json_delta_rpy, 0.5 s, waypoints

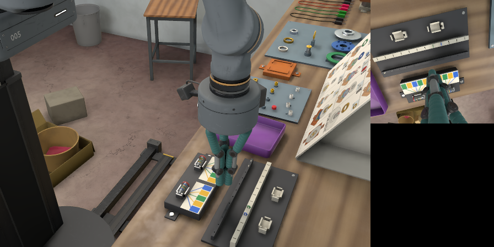R 588 -6 862, 1 0 -100, 50 -87 1, 2. Camera 760 -522 1391, -35 72 -60, 90 43 -1

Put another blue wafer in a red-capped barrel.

{"arm": {"position": {"x": -62.5, "y": 52.9, "z": 1.2}, "rotation": {"roll": 0.1, "pitch": 0.5, "yaw": 0.0}, "grip": 0.00}}
